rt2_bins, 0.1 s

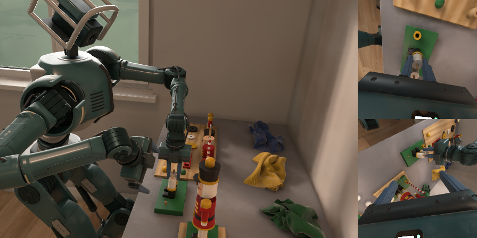R 356 -284 979, 26 63 -73, 10 73 67, 110. L 403 -68 824, 0 0 -100, 100 -1 0, 24. Base. Camera 500 -1062 1501, -8 91 -41, 99 11 5

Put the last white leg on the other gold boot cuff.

0 128 128 128 128 128 128 0 128 128 128 128 128 128 175 128 128 128
